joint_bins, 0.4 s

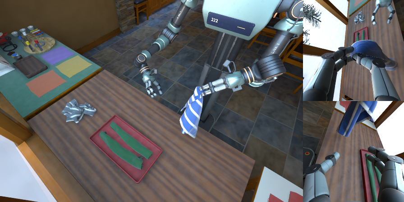R joints -2 22 89 82 -72 -28, 472 -183 1021, 29 82 -49, 87 -1 50, 69, tips 0 -44 145, 12 43 146, -12 42 147. L joints 11 0 127 43 -95 4, 512 81 1257, 49 -67 -55, -74 1 -67, 0, tips 0 4 142, 12 -7 145, -12 -4 144. Torso joints 931. Base. Camera 979 168 1724, -49 -38 -78, -61 79 0

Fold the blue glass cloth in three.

128 128 128 128 128 128 141 128 128 128 128 128 128 128 128 128 128 128 128 128 128 128 0 128 128 128 128 128 128 128 128 128 128 128 128 128
